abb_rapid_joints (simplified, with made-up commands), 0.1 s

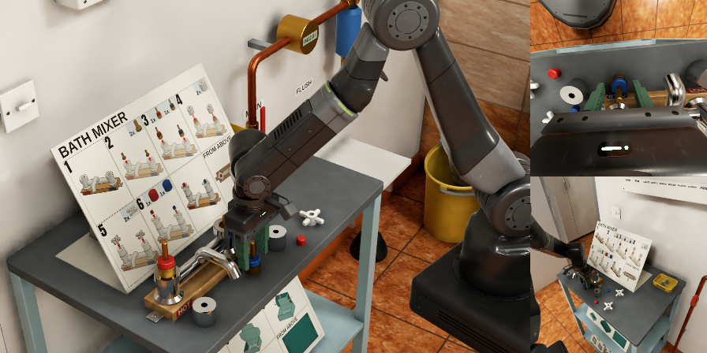R joints -52 40 95 0 46 42, 394 324 41, 0 0 -100, -18 98 0, 50. Torso joints 470. Base. Camera -501 1161 1046, 59 -58 -56, -70 -72 0
MoveAbsJ [-52.1,39.8,94.5,0.0,45.8,41.7], v10, fine, tool0;
g_MoveTo 50.2;
Set_torso [469.6];
Set_base [0.0,0.0,0.0];

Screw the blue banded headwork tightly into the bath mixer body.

MoveAbsJ [-52.2,41.7,95.0,0.0,43.3,41.8], v150, fine, tool0;
Set_base [-0.1,0.0,0.0];
